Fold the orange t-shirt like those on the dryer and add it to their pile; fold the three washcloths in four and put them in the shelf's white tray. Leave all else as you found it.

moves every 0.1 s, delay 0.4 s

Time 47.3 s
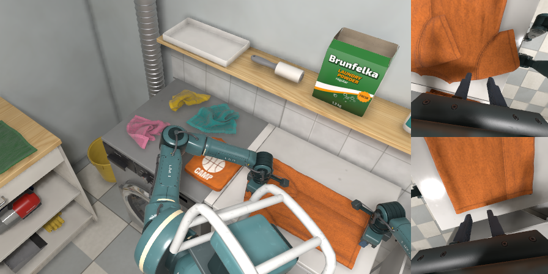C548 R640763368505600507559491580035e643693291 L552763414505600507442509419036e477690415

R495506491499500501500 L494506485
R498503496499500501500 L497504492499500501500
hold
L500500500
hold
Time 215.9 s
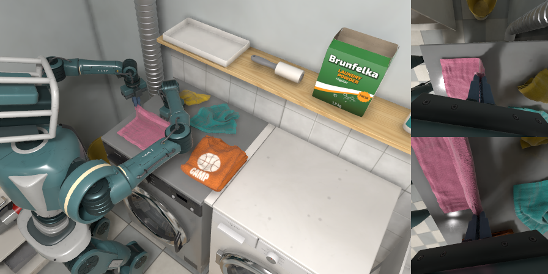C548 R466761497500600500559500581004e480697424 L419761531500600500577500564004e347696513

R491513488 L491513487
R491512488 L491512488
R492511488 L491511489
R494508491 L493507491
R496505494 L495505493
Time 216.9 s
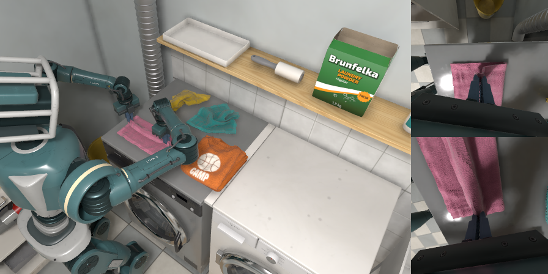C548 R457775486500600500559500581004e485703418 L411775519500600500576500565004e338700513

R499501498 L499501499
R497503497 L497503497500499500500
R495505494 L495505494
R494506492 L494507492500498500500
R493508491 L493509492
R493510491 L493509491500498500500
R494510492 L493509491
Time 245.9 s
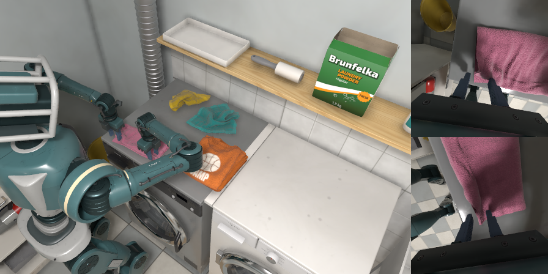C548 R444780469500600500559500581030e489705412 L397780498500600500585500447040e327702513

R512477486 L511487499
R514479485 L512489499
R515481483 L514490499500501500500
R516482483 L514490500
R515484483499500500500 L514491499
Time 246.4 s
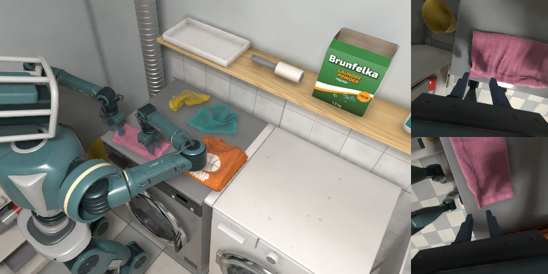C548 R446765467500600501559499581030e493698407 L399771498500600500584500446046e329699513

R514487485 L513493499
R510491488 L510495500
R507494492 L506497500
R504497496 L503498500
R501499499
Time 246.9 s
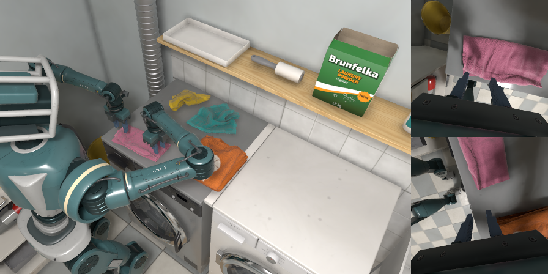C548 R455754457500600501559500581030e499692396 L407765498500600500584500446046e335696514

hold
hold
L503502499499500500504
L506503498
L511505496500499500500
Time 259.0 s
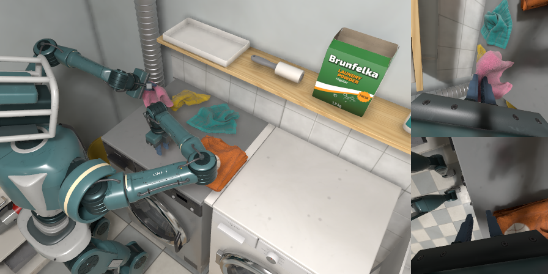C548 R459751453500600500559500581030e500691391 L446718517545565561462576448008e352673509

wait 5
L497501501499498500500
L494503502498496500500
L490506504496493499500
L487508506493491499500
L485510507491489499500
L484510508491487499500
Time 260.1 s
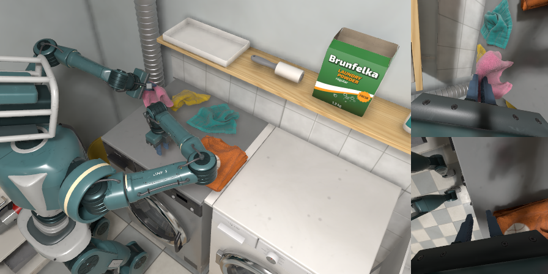C548 R459751453500600500559500581030e500691391 L446718517544565561462576446008e352673509

L484511507491486499500
L483511507491487499500e493503502
L483510508491487499500e492502502
L484509508490487499500
L484510508490486499500
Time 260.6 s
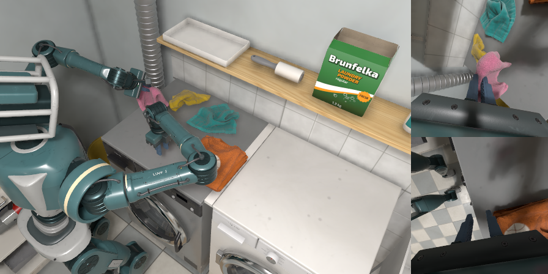C548 R459751453500600500559500581030e500691391 L440722520536572560473569433008e349676510

L483511508490486499500
L483511508490487499500
L484510508490487499500
L484510508491487499500
L484510508491486499500
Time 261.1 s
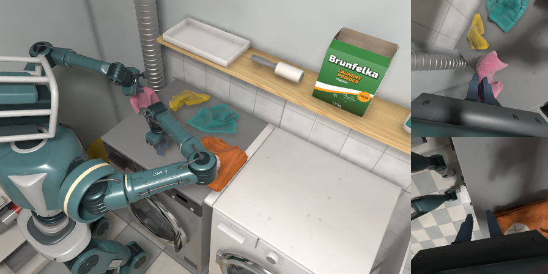C548 R459751453500600500559500581030e500691391 L430729524522582553495555417008e345678511

L484509508491486499500
L484509508491486499500
L484509509492486499500
L485509509492486499500
L485509508492486499500
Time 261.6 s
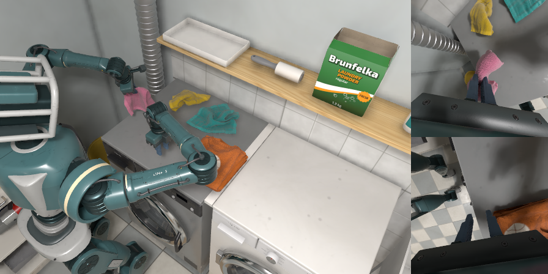C548 R459751453500600500559500581030e500691391 L421734529512590541518539410008e340682513

L484510508492486499500
L484509509492486499500
L485509509492486499500
L485509508492486499500
L484509508492486499500
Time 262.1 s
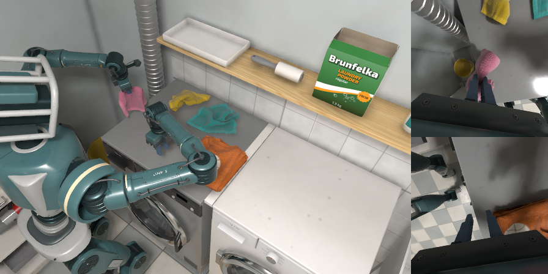C548 R459751453500600500559500581030e500691391 L412740533504596529542524413008e335686513

L484509509492486499500
L484509509492486499500
L486508509493486499500
L487507508493488499500
L490506506495491499500
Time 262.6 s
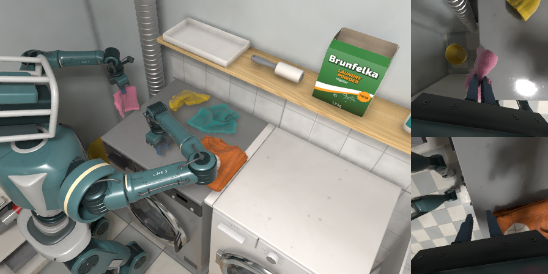C548 R459751453500600500559500581030e500691391 L403745538500599514564511424008e330689513

L493504503497494499500
L497501502498497500500
hold
hold
hold
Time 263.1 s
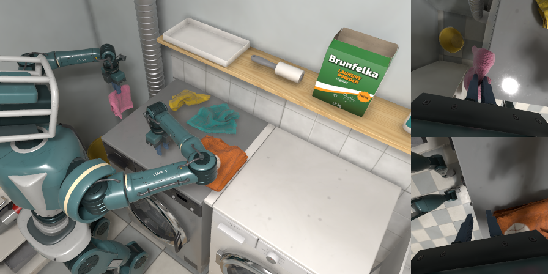C548 R459751453500600500559500581030e500691391 L396749542500600502579501439008e326692513

hold
hold
hold
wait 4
L500504500
L499508500
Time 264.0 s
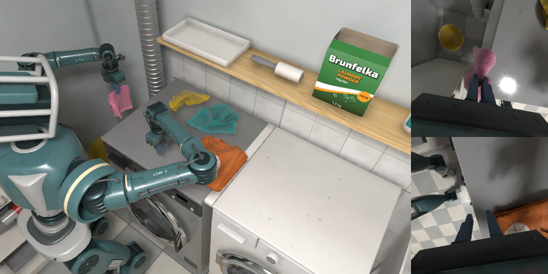C548 R459751453500600500559500581030e500691391 L395749543500600500581500441008e326692513

L499514500500499500500
L499518501
L499521501
L500522500
L502522499502499501500
L503522498504499504500
L507518495505500507500
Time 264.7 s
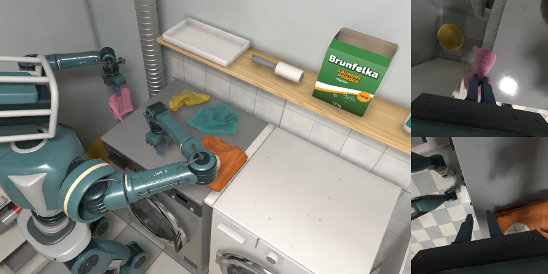C548 R459751453500600500559500581030e500691391 L395755543500600500581500441008e326695513

L511515492506500508500
L513512490506499508500
L514510489506499508500
L515508489506500508500
L516506489506500508500
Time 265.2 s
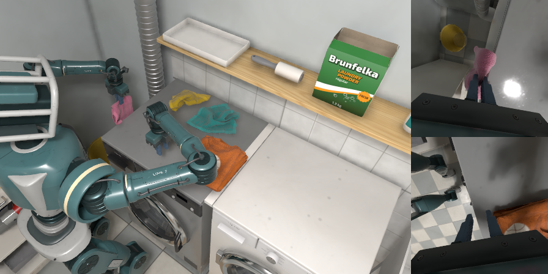C548 R458751453500600500559500581030e500691391 L395766542495600504581506442008e330699514

L517505489506500508500
L517504488506500508500
L517503487505500508500
L517503487505500507500
L517503488506500507500
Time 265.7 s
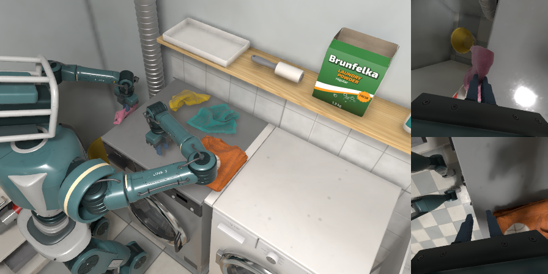C548 R459751453500600500559500581030e500691391 L403772537480597515579524443008e344700513

L516503488505500507500
L517504487504500505500
L518504487503500504500
L518504487502500503500
L518504487502500503500
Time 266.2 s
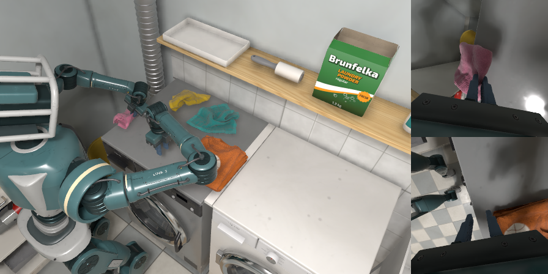C548 R459751453500600500559500581030e500691391 L413774529466590525574543447007e361702509

L518504487502500503500
L518504487502501503500
L518504487502501502500
L518504487503500502500
L517504488502500502500
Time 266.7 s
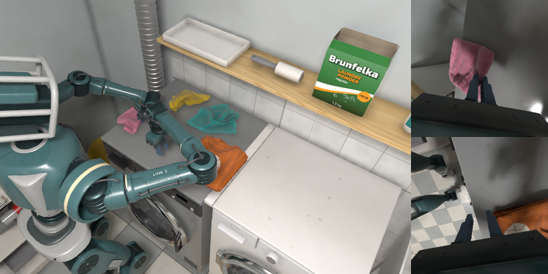C548 R459751453500600500559500581030e500691391 L423776522459586530570551450007e375705501

L515503489502500502500
L511502492501500502500
L508502495
L504501498
hold
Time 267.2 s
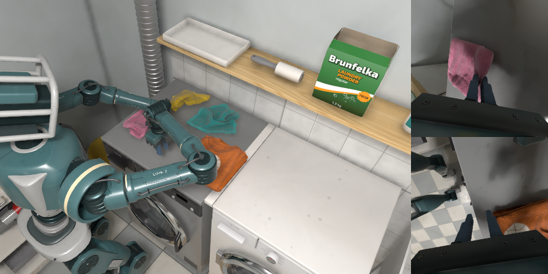C548 R459751453500600500559500581030e500691391 L432778516456583533568555452007e387708491

hold
L501501499
L501502499501500501500
L502503498
L502504498
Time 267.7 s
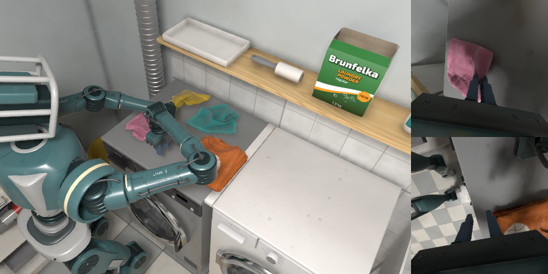C548 R459751453500600500559500581030e500691391 L437779513454582533567557452007e391710486

L502504498
L502503499
hold
hold
hold
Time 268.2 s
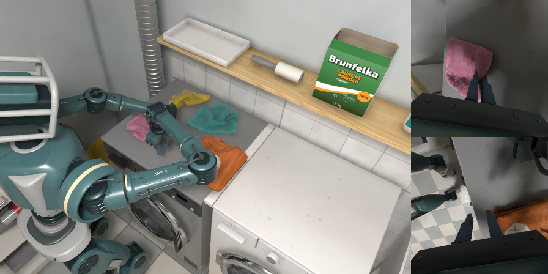C548 R459751453500600500559500581030e500691391 L437780512453582534566558452007e393711484

L500501500500500500519
hold
hold
hold
hold
hold
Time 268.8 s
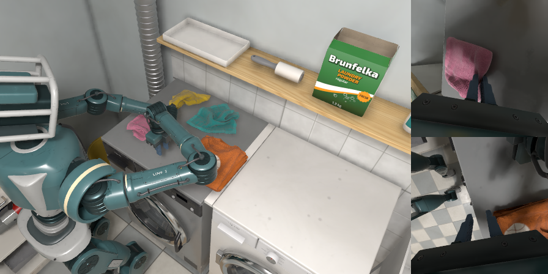C548 R459751453500600500559500581030e500691391 L438781512453582534566558452008e393711483

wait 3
L502497498500500498518
L505494496500500497500
L508490493500500495500
L511487491499501492500
L509484493500501489500
L506483496501502488500
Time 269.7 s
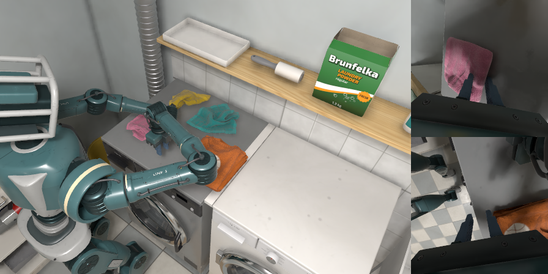C548 R459751453500600500559500581030e500691391 L438781511454582534567557452031e393711484

L501486497502503487500
L498489498503503486500
L496491498503503486500
L495492497503503486500
L494492496503504486500
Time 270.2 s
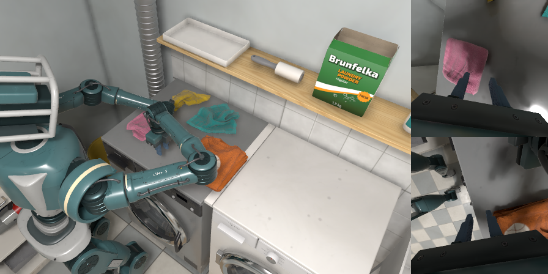C548 R459751453500600500559500581030e500691391 L443773508469588535574546451045e388705491

L492492496503504486500
L491491496503503486500
L490491496504503486500
L488492496504504486500
L486493496503504486500
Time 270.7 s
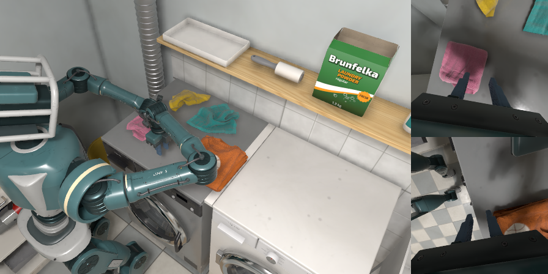C548 R459751453500600500559500581030e500691391 L441768507496591542581528448045e373699503

L486493497503503487500
L486494497503503489500
L489495498502502491500
L492497499501501494500
hold
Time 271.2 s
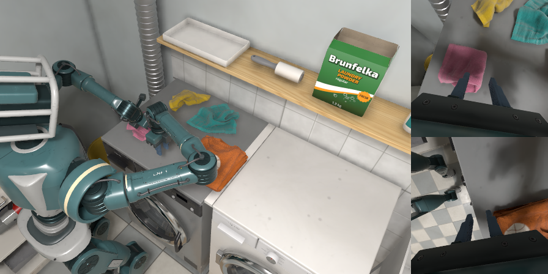C548 R459751453500600500559500581030e500691391 L436763505520586547582511445045e357698510

hold
hold
L499499500500503501493
L497499501500506503500
L494500501500509506500
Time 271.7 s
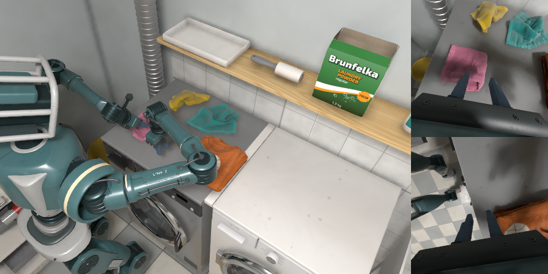C548 R458751453500600500559500581030e500691391 L430761503536579550581499442045e347699513

L493500501500512508493
L491500502499514509500
L491500502499515510496
L491501502499515510500
L491500503500515510500
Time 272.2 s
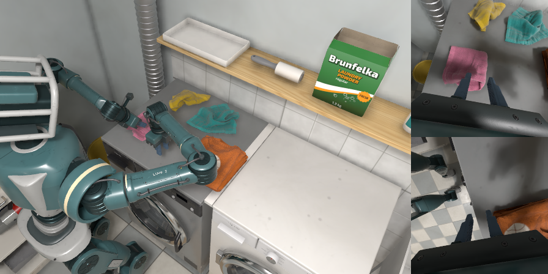C548 R459751453500600500559500581030e500691391 L428760504536581547576503435038e345697513

L491500503500515511500
L491500503499516511500e495488500
L492500502499516510500
L492500503499515510500
L491500503499515510500
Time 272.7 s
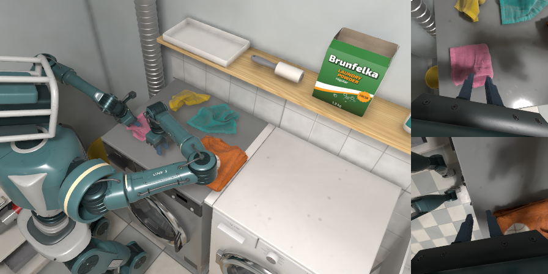C548 R459751453500600500559500581030e500691391 L424761505533587536554514417026e339692514

L492500503500516510500
L492500503500516510500
L492500503499515510500
L493500503499516509500
L493500503499517507500
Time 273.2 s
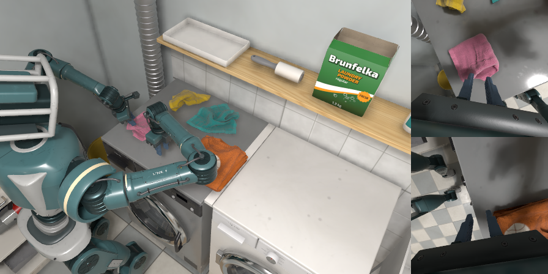C548 R459751453500600500559500581030e500691391 L419760506524594526524520405026e337688513

L493501504498517505500
L492502504497518504500
L493504503497518505500
L493504503498518505500
L493504503498518504500
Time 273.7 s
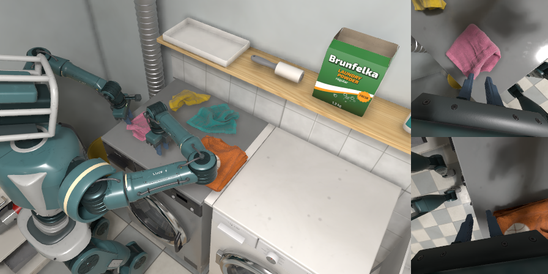C548 R459751453500600500559500581030e500691391 L415761508515597519490521403026e337686513

L493505504498518504500e497499500
L494506504498518505500
L494506504498518505500
L493506503498517505500
L493506504498517504500
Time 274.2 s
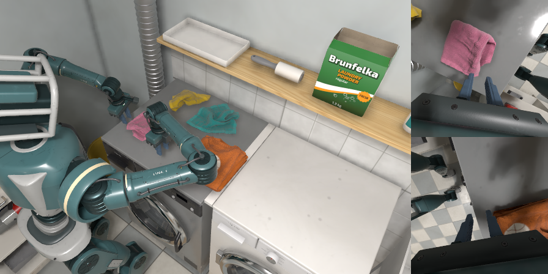C548 R459751453500600500559500581030e500691391 L411762510511599510457514411026e333687513

L495507504498517504500
L495507503498515504500
L496504502498511503500
L498502502499508502500
L499501501
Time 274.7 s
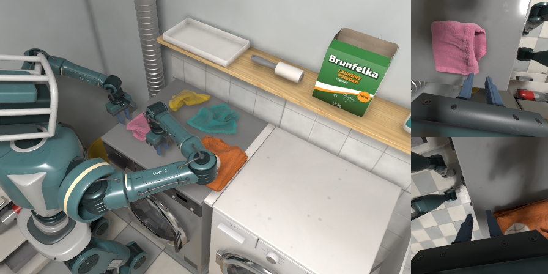C548 R459751453500600500559500581030e500691391 L408765512505600504432507427026e333688514

hold
hold
L500500500500500500500
Re501504500 L501500500500500500530e500505499
L504500501500499500500
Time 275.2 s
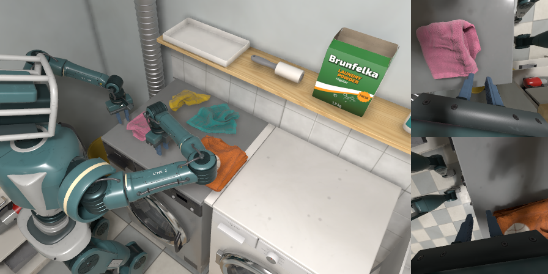C548 R459751453500600500559500581030e500691391 L405768513500600500417500444026e334689514

L508500503500498500500
L515500505500496500500
L521502507500495500500
L525503508500494500500
L526504507500493500500
